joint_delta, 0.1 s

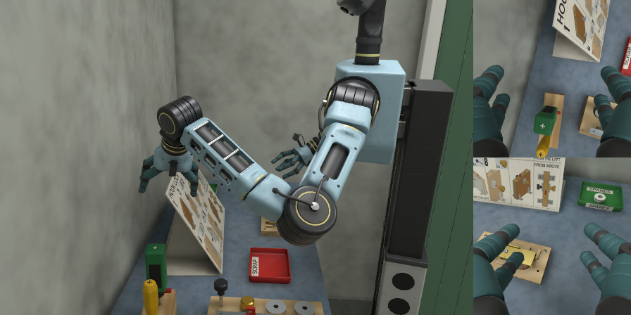R joints -57 20 25 128 89 -38 19, 325 -288 171, 75 44 -50, 50 -86 0, 68, tips 19 -42 131, 19 42 131, -19 42 131, -19 -43 131. L joints 9 52 14 114 -103 96 -135, 463 339 342, 36 -37 -85, -87 -47 -16, 104, tips 19 60 131, 19 -60 131, -19 -60 131, -19 60 131. Torso joints 842. Base. Camera 47 1083 706, 30 -89 -33, -95 -32 1

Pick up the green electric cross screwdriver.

R500500500500500500501501t500500500i500501500m500501500r500499500 L542560426462469527472501t500500500i500499500m500499500r500501500 B500500500
